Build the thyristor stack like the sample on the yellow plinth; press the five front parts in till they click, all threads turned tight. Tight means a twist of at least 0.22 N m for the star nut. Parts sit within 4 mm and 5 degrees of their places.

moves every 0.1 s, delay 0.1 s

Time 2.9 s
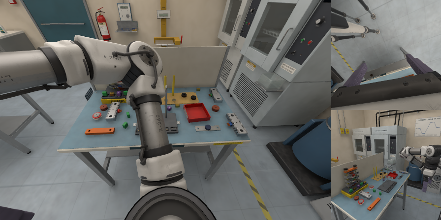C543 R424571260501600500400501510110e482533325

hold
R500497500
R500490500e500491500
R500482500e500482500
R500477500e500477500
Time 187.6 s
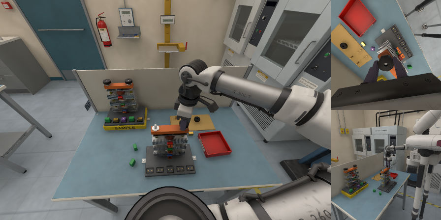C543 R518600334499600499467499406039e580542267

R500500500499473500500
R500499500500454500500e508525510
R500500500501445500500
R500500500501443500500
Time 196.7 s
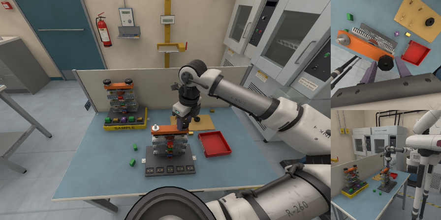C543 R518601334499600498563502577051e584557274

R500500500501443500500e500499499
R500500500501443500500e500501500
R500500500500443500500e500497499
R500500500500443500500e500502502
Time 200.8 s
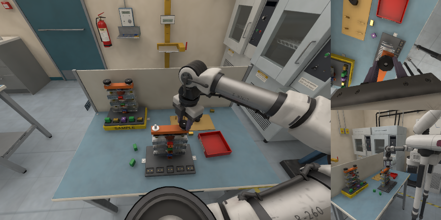C543 R518601334499600499551500414039e582547270

R500501499499554500500e499496498
R500501499499539500500
R500501499499522500500
R500501499499513500500
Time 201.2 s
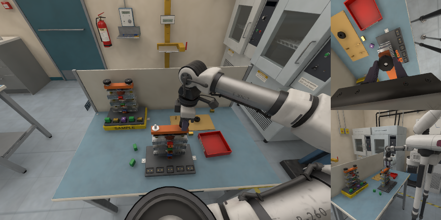C543 R518601334499600499487499401039e581545269

R500501499499511501500
R500501499499511500500
R500501499499511500500
hold
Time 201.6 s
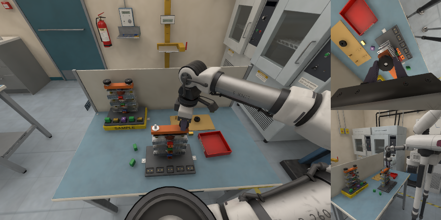C543 R518601334499600500470499405039e580542268

R500501499499502500500
hold
hold
R500501499499497500511
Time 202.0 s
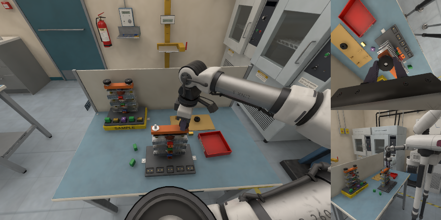C543 R518601334499600500466499406039e579541267

R500501499499491500500
R500501499499473500500e506518508
R500500499499453501500
R500500501500444501500
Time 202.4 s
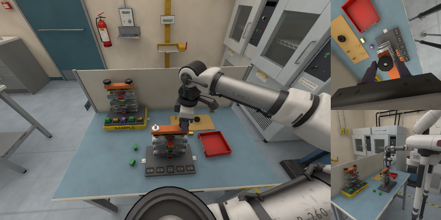C543 R518601334499600499492499400050e581544269

R500500501501443500500
R500500500501443500500
R500499500500443500500
R500500500500443500500e501509505
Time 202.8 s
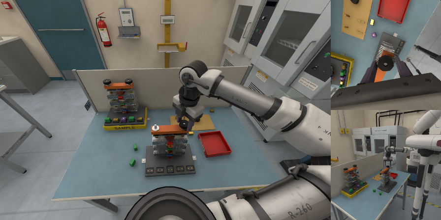C543 R519601334499600499569500428050e584556273

R500500500501443500500e499497499
R500500500501443500500e500497498
R500500500501443500500e499498500
R500500500500442500500e500502502
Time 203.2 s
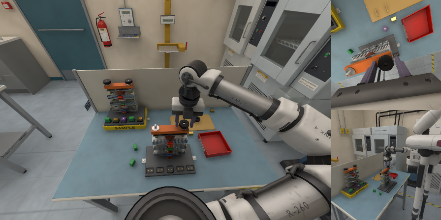C543 R518601334499600499600501504050e584557274

R500500500500442500500e500501501
R500500500500443501500e501503500
R500500500501443501500e500497497
R500500500501443500500e500502501
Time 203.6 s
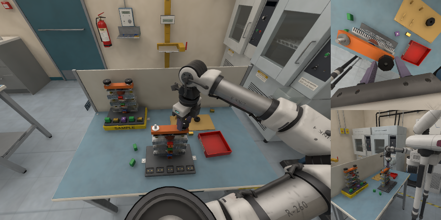C543 R518601334499600498564502577050e584558274

R500500500501443500500e499498500
R500500500500443500500e500503502
R500500500500443500500e500499500
R500500500500443501500e500501500
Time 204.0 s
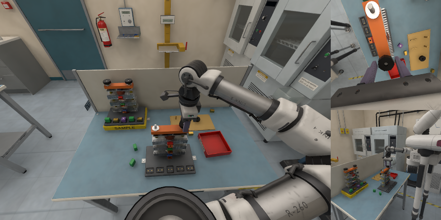C543 R518601334499600499485501599050e584558274

R500500500500443500500e500496498
R500500500501443500500e500502501
R500500500501443500500e500499499
R500500500500442501500e501504501
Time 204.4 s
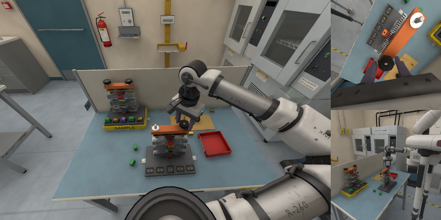C543 R518601334499600499416500555050e584558274

R500500500500444500500e500498500
R500500500501452500500
R500500500500463500500e501507503
R500500500500479500500
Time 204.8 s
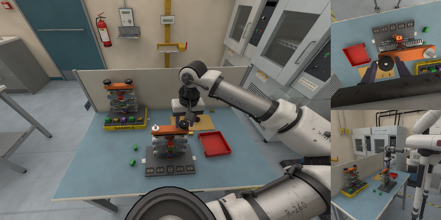C543 R518601334499600499402499482050e584559274

hold
R500500500500499500500
hold
hold
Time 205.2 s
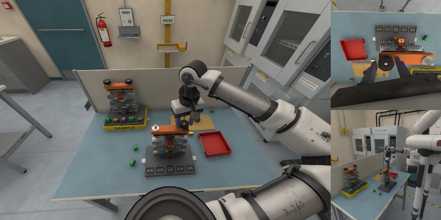C543 R519601334499600499405499470050e584560275

R500500500500503500483
R500500500500508500500
R500500500500526500500
R500501500499545500500
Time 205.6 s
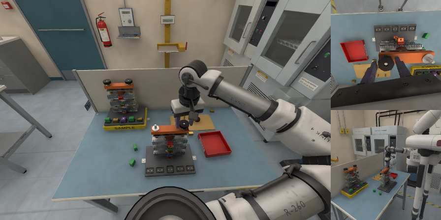C543 R518601334499600499402499480050e584560275

R500500499499554500500
R500500500500555500500e494473489
R500500500500556499500e495476490
R500500500499556499500e497489497
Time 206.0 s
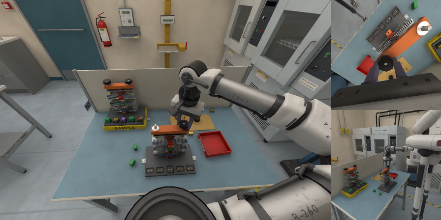C543 R518601334499600499416500555037e582551271

R500500499499556500500e498494498
R500500499499556500500e499497499
R500500499499556500500e500502501
R500500500499556500500e500501501
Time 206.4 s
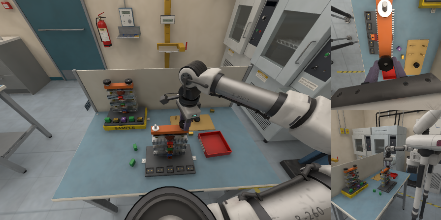C543 R518601334499600499483500599037e582547269

R500500500499556500500e501503502
R500500499499556500500e500501501
R500500499499556500500e500502502
R500500499499554501500e499496498
